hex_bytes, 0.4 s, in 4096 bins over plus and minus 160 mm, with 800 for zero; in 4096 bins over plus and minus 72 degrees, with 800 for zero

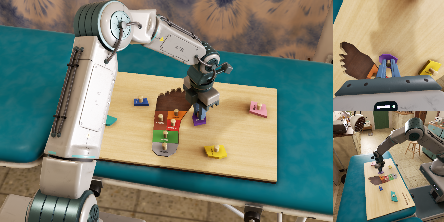R 86 966 862, 0 100 0, 57 0 -82, 13. Camera 1733, -1 74 67, 100 1 0

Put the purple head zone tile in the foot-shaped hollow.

8087DB70D800800800FF7
